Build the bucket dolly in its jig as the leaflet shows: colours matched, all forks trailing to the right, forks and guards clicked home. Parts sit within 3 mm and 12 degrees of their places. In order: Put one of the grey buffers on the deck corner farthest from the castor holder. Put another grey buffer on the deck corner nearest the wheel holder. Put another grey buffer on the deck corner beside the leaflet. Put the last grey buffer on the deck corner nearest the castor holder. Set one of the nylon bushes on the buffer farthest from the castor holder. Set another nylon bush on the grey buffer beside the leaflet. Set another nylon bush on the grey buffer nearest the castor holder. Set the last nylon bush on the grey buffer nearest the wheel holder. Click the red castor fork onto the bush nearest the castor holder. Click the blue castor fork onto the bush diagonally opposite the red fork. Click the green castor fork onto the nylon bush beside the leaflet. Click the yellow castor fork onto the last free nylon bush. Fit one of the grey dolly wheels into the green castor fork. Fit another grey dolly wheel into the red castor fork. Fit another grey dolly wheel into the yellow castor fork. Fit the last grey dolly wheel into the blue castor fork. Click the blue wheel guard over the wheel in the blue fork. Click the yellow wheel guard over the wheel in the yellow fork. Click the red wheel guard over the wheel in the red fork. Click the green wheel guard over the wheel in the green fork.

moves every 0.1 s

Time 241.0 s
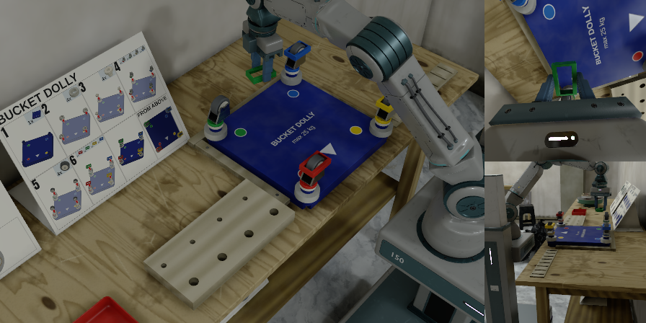C546 R510754570500600501551500414040e564683501

R449501473499484500500
R450504474500483500500
R456507477500484500500
R466508481500486501500
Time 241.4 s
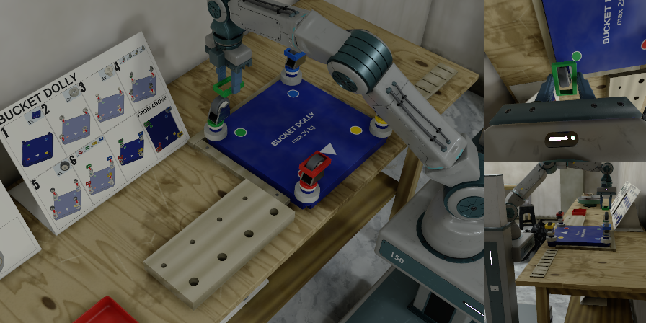C546 R491756560501600500569499428040e556689500

R479509489500491501500
R490509494500495501500
R497506499
hold
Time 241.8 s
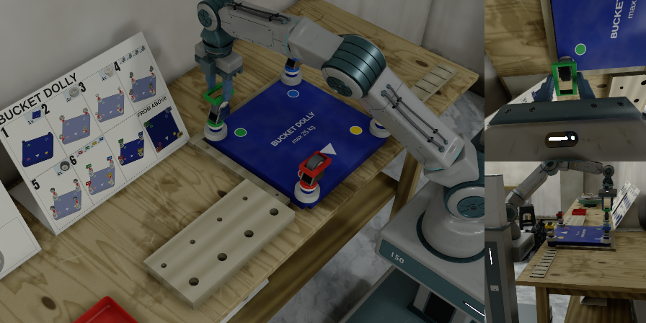C546 R487759558500600500574500433040e553692500

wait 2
R501500500
R502501500
R502502500500501500500
R502504500
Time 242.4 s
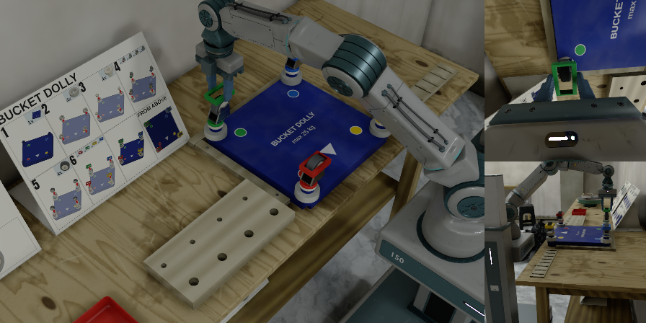C546 R488759558500600500574500432040e553692500

R501506500
R500507500
R500506500
R500506500
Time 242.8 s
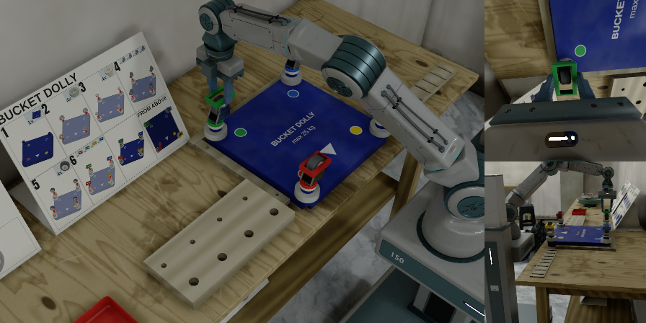C546 R488762558500600500573500432040e553692499

R500506500
R500506500
R500506500
R500505499
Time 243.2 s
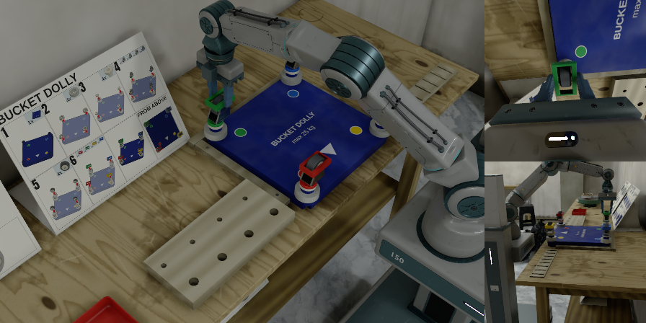C546 R488764558500600500573500432040e552693499

R500504499
R500503500
R500503500
R500503500
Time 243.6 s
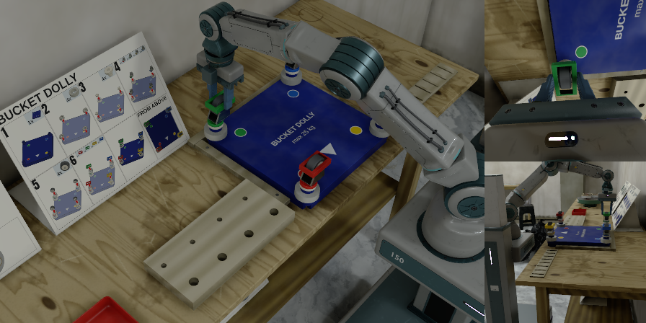C546 R488766558500600500573500432040e552693499

R500504500
R501504500
hold
hold
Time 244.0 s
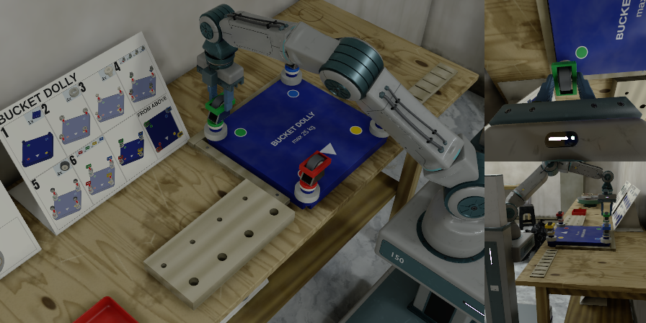C546 R488767558500600500573500432040e552693499

R500509500
R500517500
R500521500
R501524500
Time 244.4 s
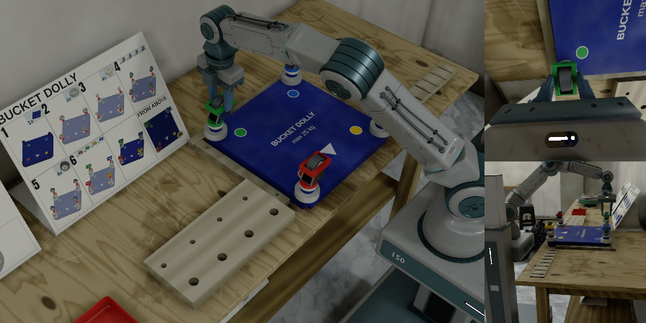C546 R488767558499600501573501432040e551693499

hold
R501521500
R501512499499500498500
R501502499
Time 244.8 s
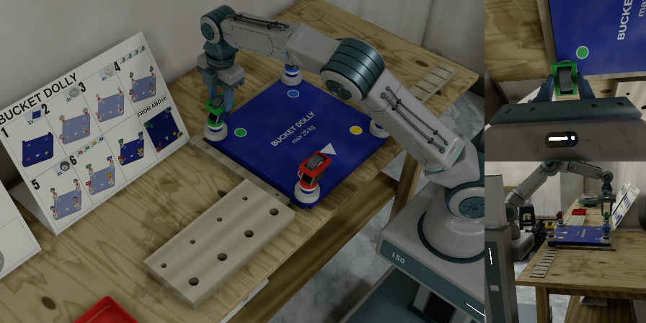C546 R488767558499600501573501432040e552693499

R501499499
R501497500
R501496500
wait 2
R500500500500500500500
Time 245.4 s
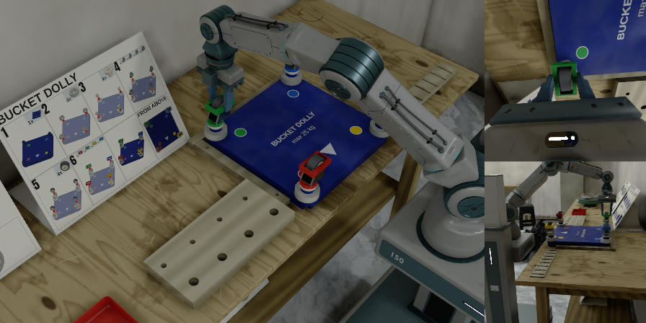C546 R488767558499600501573501432040e552693499

hold
hold
hold
hold
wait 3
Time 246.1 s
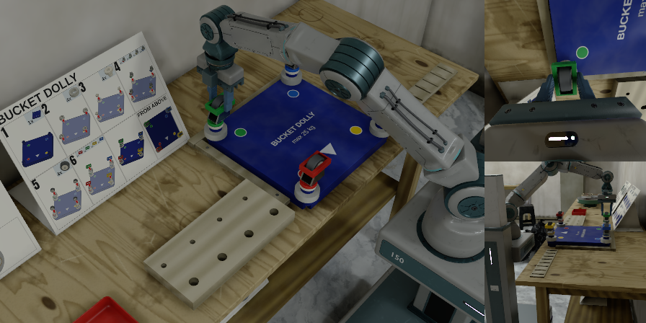C546 R488767558499600501573501432040e552693499

R500500500500500500515
hold
hold
hold
R500497500
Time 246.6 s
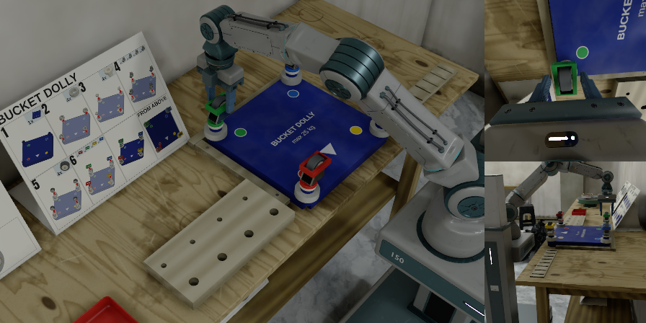C546 R488767558499600501573501432055e552693499

R501485500499500499500
R501470500
R500456500
R500450499500500500525
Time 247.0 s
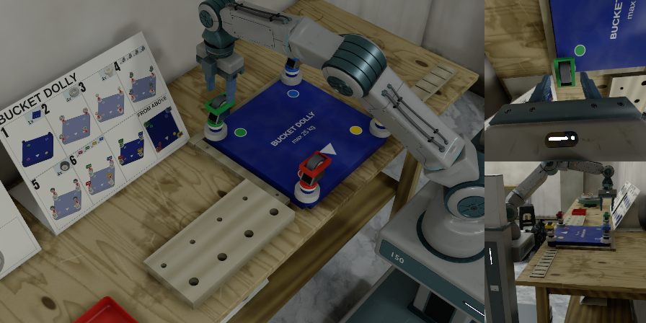C546 R488757558500600500573500432055e554691500

R500448500
R500451500
R500459500
R500471499
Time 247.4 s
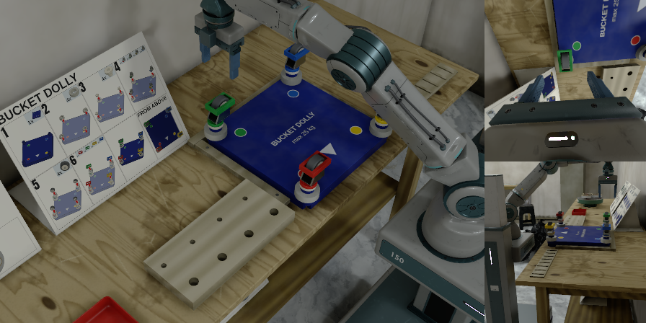C546 R488739558500600500573500432080e555690502

R500486500
hold
hold
R500500500
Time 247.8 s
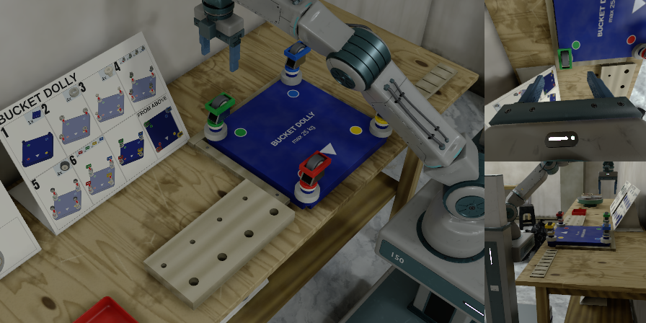C546 R488734558500600500573500432080e555691503

hold
hold
hold
hold
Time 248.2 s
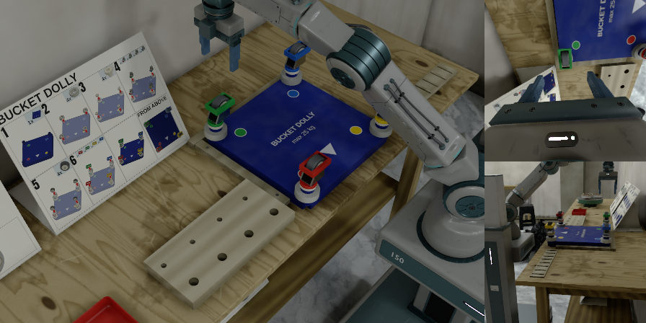C546 R488734558500600500573500432080e555691503

hold
